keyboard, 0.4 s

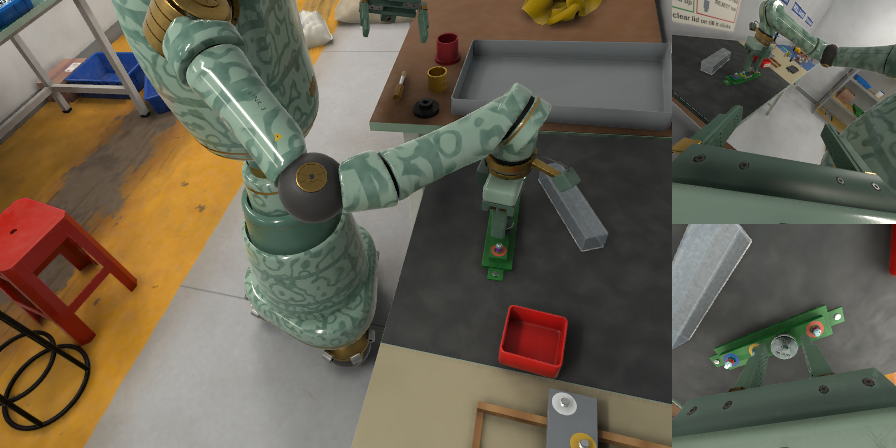R 168 636 535, 0 100 0, -46 0 -89, 47. L 33 483 933, -3 28 -96, -95 -31 -6, 110. Base. Camera 682, -14 74 66, 98 18 0

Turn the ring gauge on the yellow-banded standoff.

R> d1 q48
